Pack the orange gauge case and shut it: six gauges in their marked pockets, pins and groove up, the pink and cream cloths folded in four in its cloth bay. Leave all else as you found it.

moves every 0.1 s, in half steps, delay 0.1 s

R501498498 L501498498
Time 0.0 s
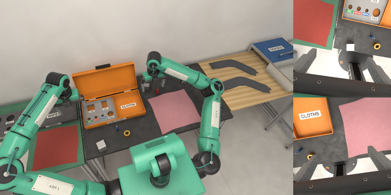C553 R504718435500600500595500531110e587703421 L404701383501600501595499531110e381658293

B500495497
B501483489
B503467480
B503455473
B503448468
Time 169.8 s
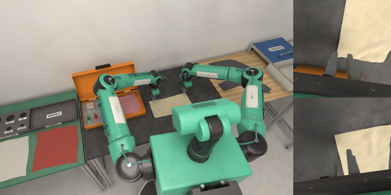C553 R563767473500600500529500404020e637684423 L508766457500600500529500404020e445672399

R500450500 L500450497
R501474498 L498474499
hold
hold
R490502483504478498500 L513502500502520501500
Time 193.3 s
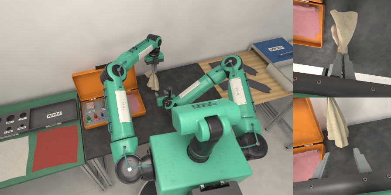C553 R517743446473544586595500530050e605669427 L508720470505599485595500530003e459654398

hold
hold
hold
hold
hold
R485500506504500501508 L500498497500526500500
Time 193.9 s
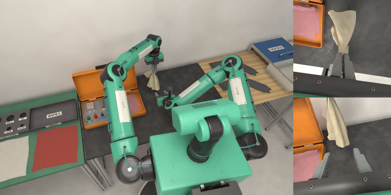C553 R517743446473544586595500530050e605669427 L508720470505599485595500530003e459654398

R472500514509500502500 L500498497500550500500
R465500517510500503500 L500500497500558500500
R466498515509500502500 L500498497500558500500e515510506
R469498515508500503500 L500496497500560500500
R473498513508500503500 L501496496500560500500
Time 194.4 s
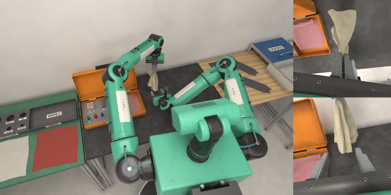C553 R508743451473537589596500530058e597672428 L508720470497599485597500477003e461656399

R484498505506500502500 L502498497500558500500e512506504
R494498501 L501500498502554501500
L501498498502534501500
L500498497500512500500
L500498497
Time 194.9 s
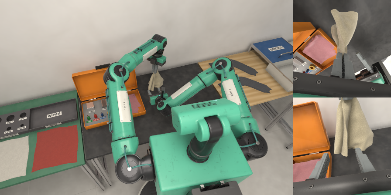C553 R506743452472534590596500530058e595673428 L508720470491599487582500443003e461657400

hold
hold
hold
hold
hold
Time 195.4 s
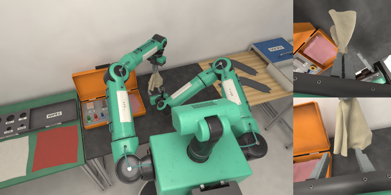C553 R506743452472534590596500530058e595673428 L508720470491599487582500443003e461657400

hold
hold
hold
hold
hold
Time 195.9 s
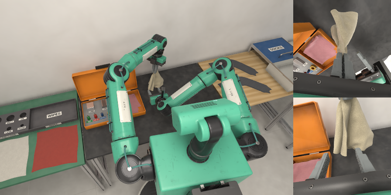C553 R506743452472534590596500530058e595673428 L508720470491599487582500443003e461657400

hold
hold
hold
hold
hold
R496502512500500500492
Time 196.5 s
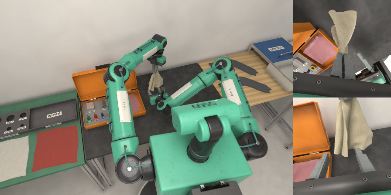C553 R506743452472534590596500530058e595673428 L508720470491599487582500443003e461657400

R490508527
R488512533
R486512532
R489508529
R491506526
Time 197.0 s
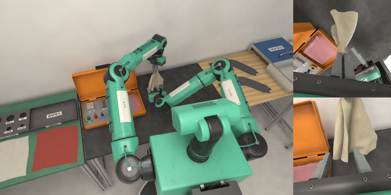C553 R503746460472534590596500529050e593675428 L508720470491599487582500443003e461657400

R495504514
hold
hold
R500496497500500500485
hold
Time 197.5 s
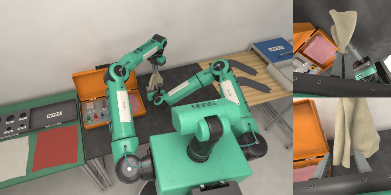C553 R502747463472534590596500530037e593676428 L508720470491599487582500443003e461657400

hold
hold
R501498498500500500490
R501498498500500500490
R501498498500500500495
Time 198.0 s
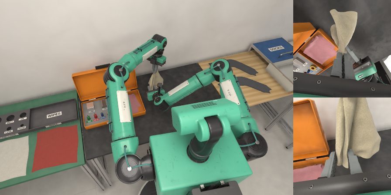C553 R502747463472534590596500530025e593676428 L508720470491599487582500443003e461657400

hold
R500498497
hold
R500498497500500500490
hold
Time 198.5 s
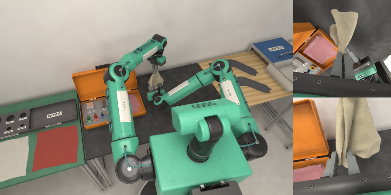C553 R502747463472534590596500530011e593676428 L508720470491599487582500443003e461657400

R501498498500500500497
hold
R501498498500500500495
hold
hold
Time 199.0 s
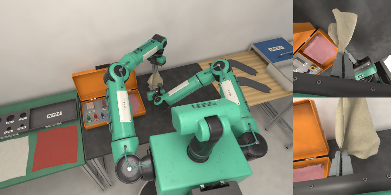C553 R502747463472535590596500530003e593676428 L508720470491599487582500443003e461657400

hold
hold
hold
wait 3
R510500487490500497500 L502504501500486500500
R517504478478500493500 L505510504499472502500
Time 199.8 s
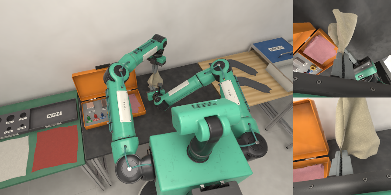C553 R503747462473535589596500529003e594675428 L508720470491599487583500444003e462657400

R522502474473500493500 L506514505497466500500
R526502475474500491500e525472496 L508516506498466499500
R527498473474500491500 L506516505500466500500
R527494473473500493500 L506516505499466502500e521516508
R527488473473500493500 L506516505497466500500e523518509
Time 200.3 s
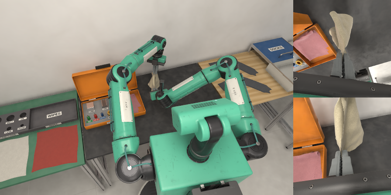C553 R510747455476560576596500530003e602667427 L510726473496598482597500477003e465661402

R531486475473500490500 L507514508500466500500
R530482480473500490500 L507516508500466500500
R526480485473500493500 L505516506500466500500
R524480488473500493500 L505516506500466500500
R522482491474500491500 L505514506499468502500
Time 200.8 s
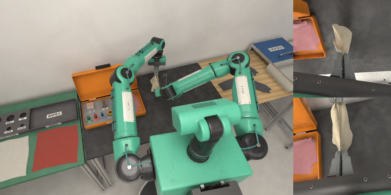C553 R517743451481577561596500530003e611659424 L512730475502598481600499506003e467666403

R520484493474500491500 L505512506497468500500
R520484493476500492500 L504512505500470500500e514514505
R512488494485500496500 L500506503502482501500
hold
hold
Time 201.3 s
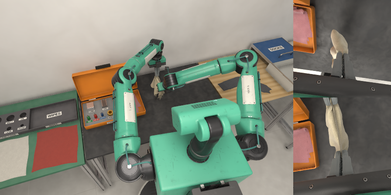C553 R521739450486588545595500530003e616657423 L514734476506598479596501529003e469668404

L496498499501500498500
hold
L497498500
hold
hold
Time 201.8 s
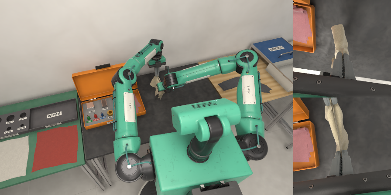C553 R521739450486588545596500530003e616657423 L514734476507598479595500530003e469668404

hold
hold
hold
hold
hold
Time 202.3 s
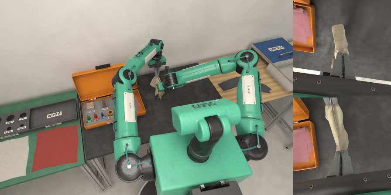C553 R521739450486588545596500530003e616657423 L514734476507598479595500530003e469668404

R500500497504500501500 L499486494492500497500
R500502497510500503500 L500478490480500493500
R500502497515500504500 L501476488476500492500
R500500497513500502500e494498501 L502478487478500493500
R500498497509500502500 L501484488485502496500
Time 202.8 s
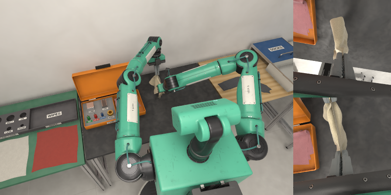C553 R521740450484583553595500530003e615656423 L514729475512592463595500530003e477674406

R500498497
hold
hold
hold
hold
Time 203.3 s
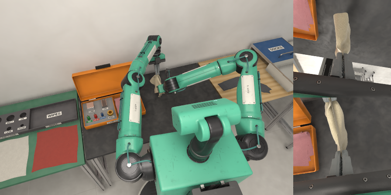C553 R521740450484583553595500530003e615656423 L514729474512591461596500529003e479675406

hold
L498498493
hold
hold
hold
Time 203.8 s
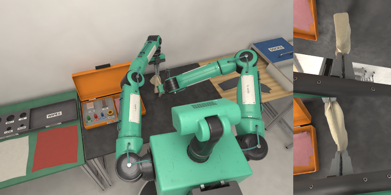C553 R521740450484583553595500530003e615656423 L514729474512591461596500529003e478675406

hold
hold
hold
hold
hold
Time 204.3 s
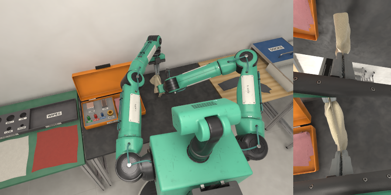C553 R521740450484583553595500530003e615656423 L514729474512591461596500529003e478675406

hold
hold
hold
R487500498494500498500 L486518499515498504500
R474504495490500497500 L470536503527498507500
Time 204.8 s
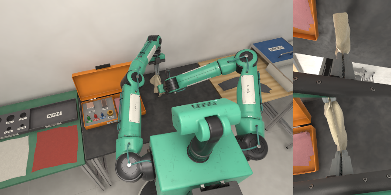C553 R521740451484584552595500530003e614656423 L513731475511593465595500530003e474673406

R460510490490500497500 L454540498527500507500e427472488
R454514488 L452540491521500506500e438480489
R451518486 L448538486515500504500
R446524482500500500500 L445536484512500504500
R444526478 L443534483510500503500
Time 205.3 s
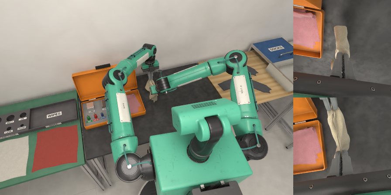C553 R508745448486587548596500529003e601660425 L500742473506598482595500530003e454667401

R444526478 L442534481510500503500
R447524478 L444532481e458502486
R448524479 L449530482
R453526480 L450530483502500501500
R452528481 L450530483
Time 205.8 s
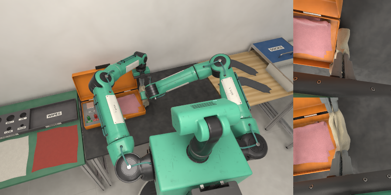C553 R492754443486587548596500529003e585666425 L484752468504599487595500530003e441667396

R450528480 L450530483502500501500
R450526480e446526492 L450530483
R452526481e446524489 L450530483502500501500e459532485
R452526481 L450528483
R452522481 L450526483
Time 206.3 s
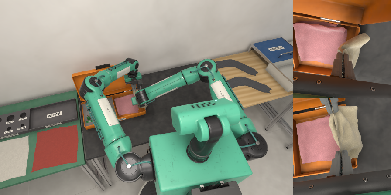C553 R478762438486587548596499529003e571673423 L470760463504599488595500530003e429673392

R454520481 L454522485502500501500
R457518481 L456520485
R456516482 L455518484
R456516482 L455518484e478510486
R456514482 L456518485e481510488
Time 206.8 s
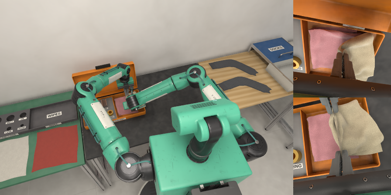C553 R466767435486587548596499529003e558679418 L458766459504599488595500530003e421675387

R456516482 L455518487e480516487
R458516483e465542484 L456518485e476524485
R464518485e474554488 L462518487e476530485
R471520489e478548489 L472520491e483532490
R477522491e483546490 L478524493e491526496
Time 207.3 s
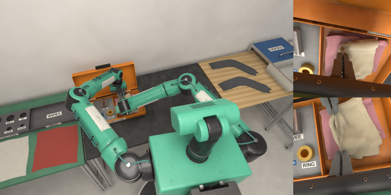C553 R454773431486587548596500529003e549690414 L447772456504599488595500530003e414680382

R484520491e489548492 L482522494e497516500
R492512494e496536495 L491512496
Re500512497
R502496497
hold
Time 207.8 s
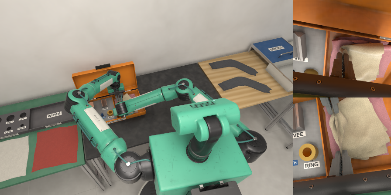C553 R452775430485587548596500530003e548696413 L445775455504599488595500530003e413682381

hold
hold
hold
R504496498500500500515 L503498500500500500515
hold
hold
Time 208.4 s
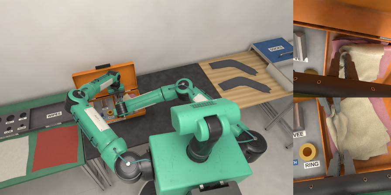C553 R452775430486587548596500530018e548696412 L444775456504599488595500530018e414682382

hold
hold
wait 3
L504496501
R506496499
hold
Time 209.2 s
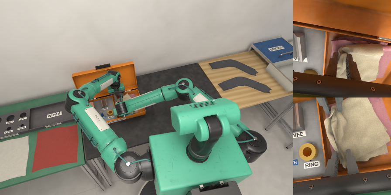C553 R453775430486587548596499530018e548695413 L445775456504599488595500530018e414682382

R503498500
hold
hold
R502464497 L501464498
R502430497 L504430498
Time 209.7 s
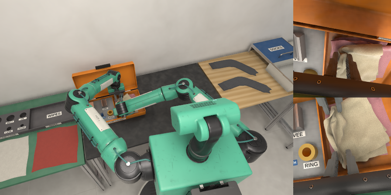C553 R453773430486587548596500530018e548694413 L445773456504599488595500530018e413681381

R504408498 L504406498
R504402498 L502402497e498456489
R503418500 L502418497500500500500
R503444500 L501442498
R501470498 L500470500
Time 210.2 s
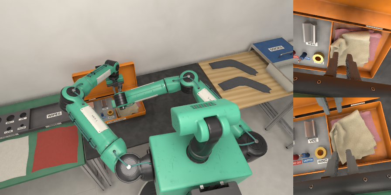C553 R453750430486587548596500530018e551681415 L445750456504599489595499530018e411670377

R501490498
hold
hold
R535492493497498500500 L504476488503522500500
R570486490494496498500 L504456481504544501500
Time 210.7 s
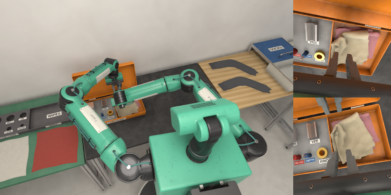C553 R455750430485587547595500530018e554680416 L445748455504599489597499523018e411669376

R600478490492496497500 L501446486506550502500e494476485
R618476485490496497500 L493446492506554502500e495476486
R625476486488494496500 L488446503506554502500
R627478487489494494500 L483448510504556501500
R627480490489494494500 L479450514504556501500
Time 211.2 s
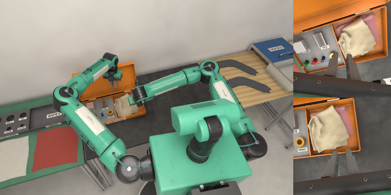C553 R489743426486592538593500536018e582673426 L441733455498600495595501467018e408664372

R628480493488494493500 L478450516506554502500
R630482497488496493500 L478448516506554502500e503490500
R628484498489496494500 L480448517506554502500e504486498
R626484501488494496500 L481450518504554501500e506490502
R629484504486494495500 L478452519504556501500e504494501
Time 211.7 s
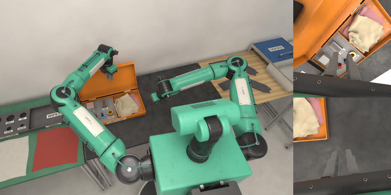C553 R520739426488595528592500540018e616670427 L435721460496600502570504428018e408661370

R629486504488494493500 L479454524507556500500e505498504
R628486503489494494500 L476458529507554500522e508500509
R619488501489496494500 L477466538504544501500
R609488504489496494537 L473476550503532502500
R586490504492496497500 L470494570503518502500
